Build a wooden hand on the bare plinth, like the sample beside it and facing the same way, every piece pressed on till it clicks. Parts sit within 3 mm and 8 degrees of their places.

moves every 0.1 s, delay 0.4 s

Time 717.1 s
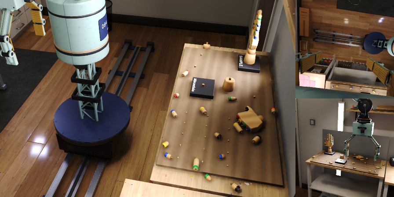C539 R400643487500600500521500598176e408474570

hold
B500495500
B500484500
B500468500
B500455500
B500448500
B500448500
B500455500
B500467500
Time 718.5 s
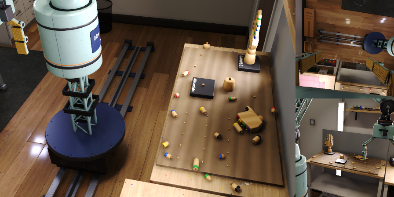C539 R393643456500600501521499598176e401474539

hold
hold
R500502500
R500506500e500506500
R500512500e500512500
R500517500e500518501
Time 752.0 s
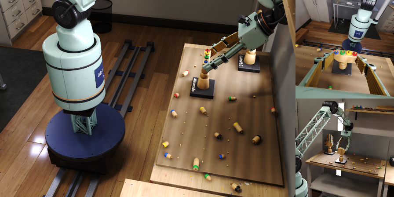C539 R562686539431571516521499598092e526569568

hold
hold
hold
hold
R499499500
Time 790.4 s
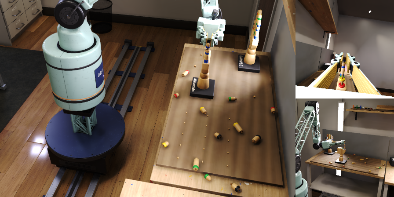C539 R558664536480476405402500521013e539572617

hold
R501502500
R501500500
hold
hold
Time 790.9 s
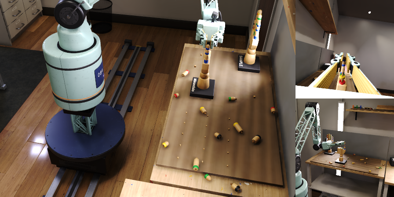C539 R558666536480475405402500521013e541574617

hold
R500500500500500500519
hold
hold
hold
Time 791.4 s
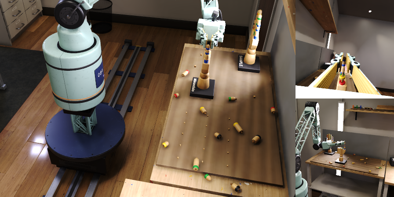C539 R558665536480476405402500521012e540573617

R500500501
R501500507
R504500514501500499500
R509501517502500495500
R515501514503500489500
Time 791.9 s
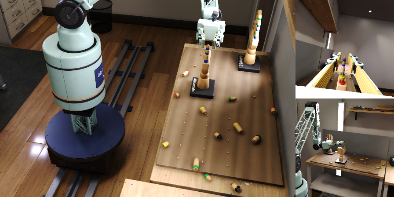C539 R558665536480476405402500521032e540573617

R523502503505500480500
R527502490508500471500
R526503479510502467500
R521504474510503465500
R514508469510505465500
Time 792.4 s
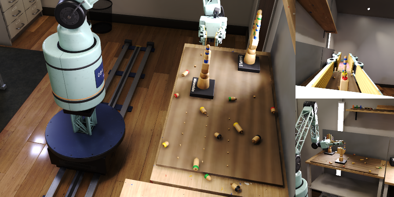C539 R562666542478480405402507521032e539572622

R505510465510507465500
R497514462510509466500
R491517461510511467500
R486519459509514468500
R485520458508517468500
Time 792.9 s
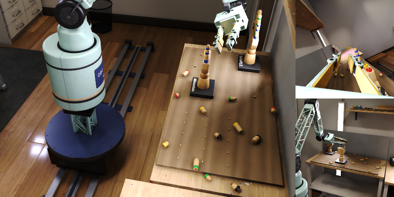C539 R573669530466512407427560534032e531562612

R484520457507519469500
R483520456506520470500
R482520454505521471500
R482521453504522472500
R482520452504523473500
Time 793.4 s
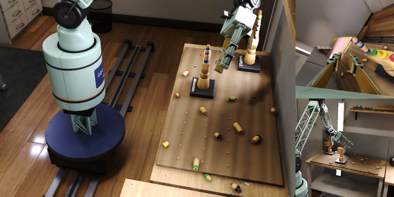C539 R568677512460542418477581553032e523556597

R482520452504524473500
R481520452504525473500
R481520453504525474500
R482520452504525474500
R483520451503525474500
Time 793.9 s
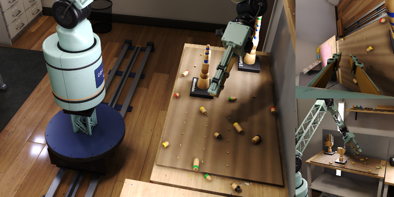C539 R558689485459570441547571552032e510552570

R482520450503526475500
R483520451504526476500
R484519453503524477500
R486517458502522479500
R489511468501517484500
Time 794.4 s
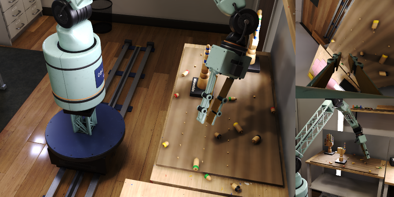C539 R548700460473589463591536520032e496553547

R493507478501511489500
R497504491500505494500
hold
R500500501
hold
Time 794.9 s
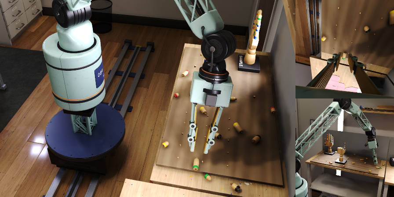C539 R541708440491596474599505484032e486556533

R500502500
R500512498
R499522495
R498522494
R499515496
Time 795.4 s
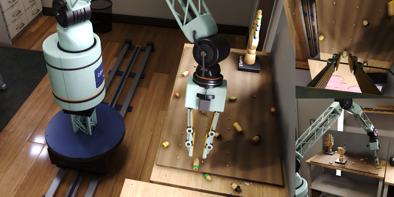C539 R540708437495597475598500479032e484555531

R499509498
R500508498
R500505499
hold
R500500500
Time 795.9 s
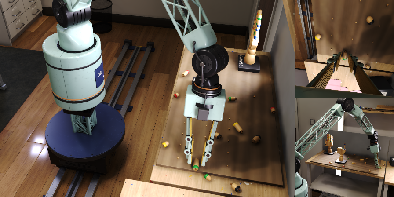C539 R540716435495597475598500479032e486560527

hold
R500500500500500500468
hold
hold
hold
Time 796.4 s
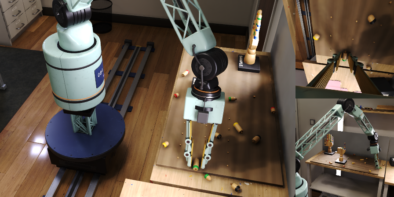C539 R540719435495597475598500480032e486561526

hold
hold
hold
hold
R500488500
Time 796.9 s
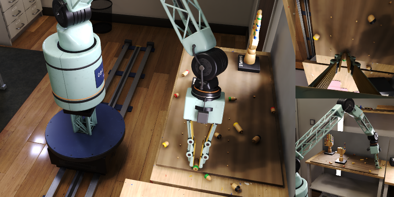C539 R540719435495597475598500480016e486561526

R500476501500499501500
R503470510500494504500
R506475520500488508500
R510479533500481515500
R513481541499476519500
R515483546499473522500
R515483547499473523500
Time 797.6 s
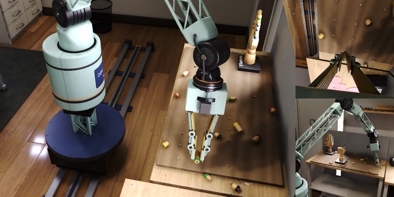C539 R541708439493596474599504489016e485556532

R516484547500473524500
R517483548500473524500
R518482549501472523500
R517482550501473523500
R517483550501473524500
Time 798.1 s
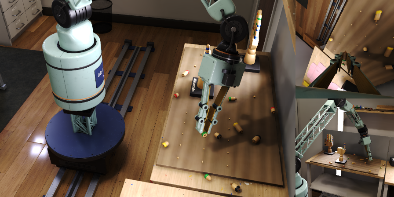C539 R548699462474589464586539534016e497552550

R518484550501474524500
R518484550502474524500
R517484550502474525500
R516484549501475525500
R517483549500476525500
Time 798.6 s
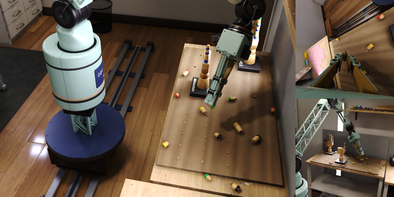C539 R557690485462578450543563565016e506550567

R517483549500476526500
R516482548499477527500
R513483546498477527500
R510483544498478527500
R503484540498479528500
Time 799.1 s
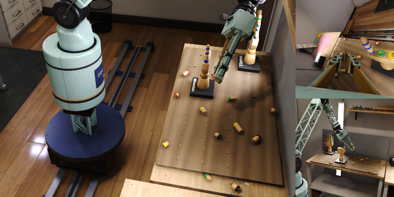C539 R566681510460562432480566572016e515550588

R495485536498480528500
R485487529498480529500
R479489524499481529500
R476494515499485526500
R477498509500489521500
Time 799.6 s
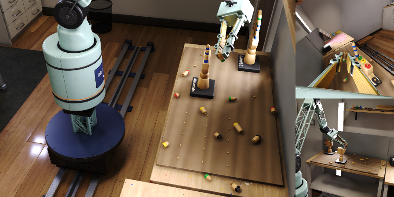C539 R571671535468539414421540547016e519550613

R483506501500493514500
R489511496500497508500
R496510495
hold
hold
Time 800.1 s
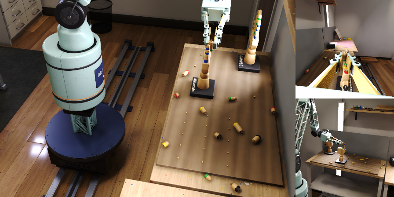C539 R561668543480527406403504522016e515546621

hold
R499501500
R499503500
R500505500
R500505500
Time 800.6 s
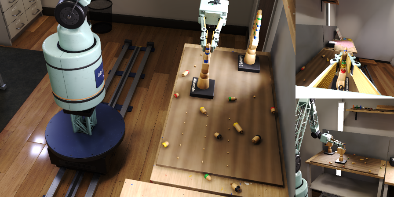C539 R559671541480527406402500521016e516547621

R500505500
R500505500
R500506500
R500506500
hold
